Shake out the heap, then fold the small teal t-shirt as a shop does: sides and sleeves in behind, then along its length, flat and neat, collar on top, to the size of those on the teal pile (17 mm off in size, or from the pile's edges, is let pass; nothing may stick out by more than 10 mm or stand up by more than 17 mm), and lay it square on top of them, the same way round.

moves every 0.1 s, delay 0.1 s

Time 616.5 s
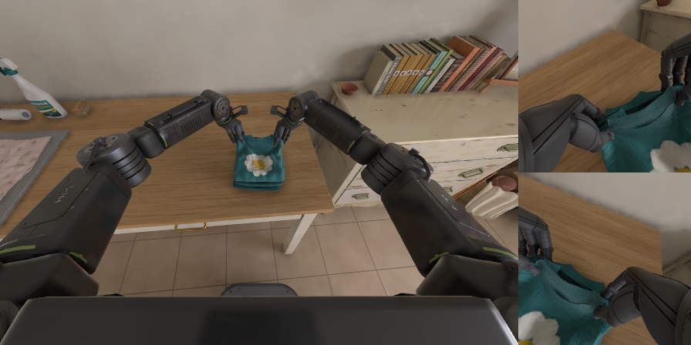C555 R516629376467589467501535594003t512527605i518543606m505542606r489539602l477540592e570578303 L485629376532589467500465406000t513466603i517452606m502453605r489459602l477458592e430573305 E500554

R500499481 L500499482 B513500500
R500499480500500500500 L500499480 B515500500
R501499479 L500499479 B516500500
R500499479e515501494 L500500479 B517500500
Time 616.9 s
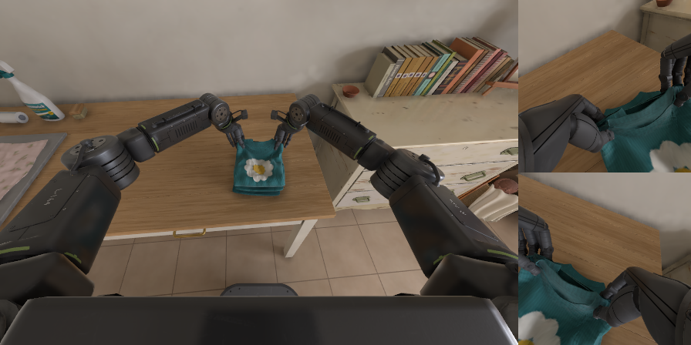C555 R516629370467589468501535594003t512527605i518543606m505542606r489539602l477540592e576580301 L485629370532589467500465406000t513466603i517452606m502453605r489459602l477458592e425573303 E500554

R500500479 L500500479 B516500500
R500499478 L500499478 B516500500
R500499478 L499499478 B516500500
R501498479 L500499479 B515500500
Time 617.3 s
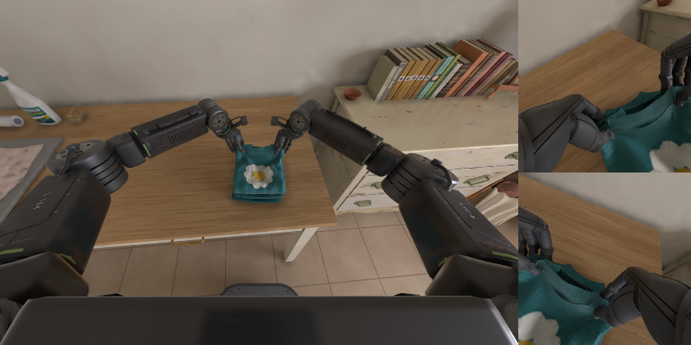C555 R516629363467589468501535594003t512527605i518543606m505542606r489539602l477540592e581581298 L485629363532589467500465406000t513466603i517452606m502453605r489459602l477458592e419573300 E500554

R500499482 L500499482 B514500500
R500499484 L500499483 B512500500
R500499485 L500499485 B511500500
R500499487 L500499487 B508500500
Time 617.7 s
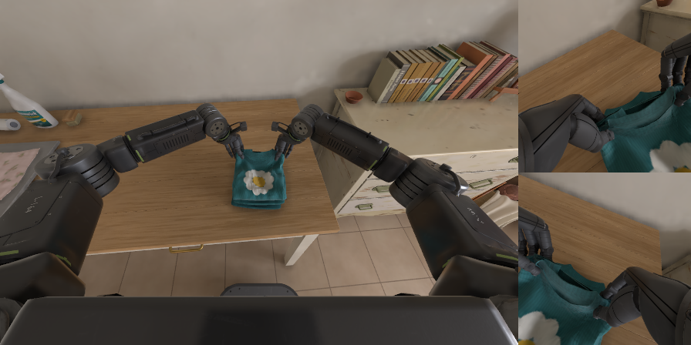C555 R516629357467589467501535594003t512527605i518543606m505542606r489539602l477540592e585582296 L485629357532589467500465406000t513466603i517452606m502453605r489459602l477458592e415574298 E500554

R500499490 L500499490 B506500500
R500499493 L500499493 B504500500
L500499495
hold
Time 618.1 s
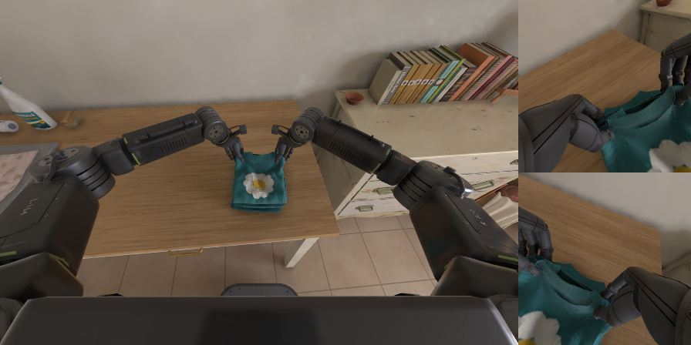C555 R516629355467589467501535594003t512527605i518543606m505542606r489539602l477540592e587583295 L485629355532589467500465406000t513466603i517452606m502453605r489459602l477458592e413574298 E500554

hold
R500499498
hold
hold
hold
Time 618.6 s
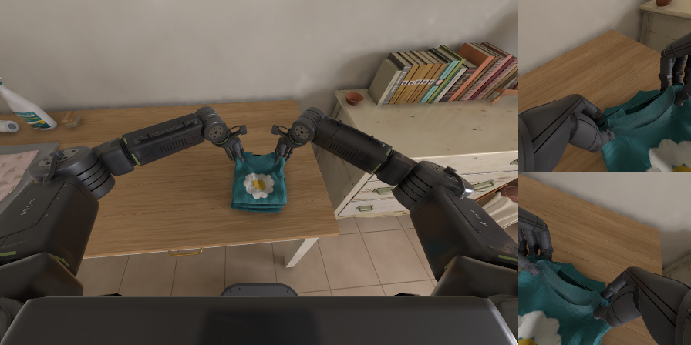C555 R516629354467589467501535594003t512527605i518543606m505542606r489539602l477540592e587583295 L485629355532589466500465406000t513466603i517452606m502453605r489459602l477458592e413574298 E500554

hold
R500501500499500500500 L500501500499500500500
R500502502497500500500 L500502502497500500500
R500504504495500500500 L500505504495500500500
R500506505494500500500 L500506505494500500500
R500507505493500500500 L500507506493500500500
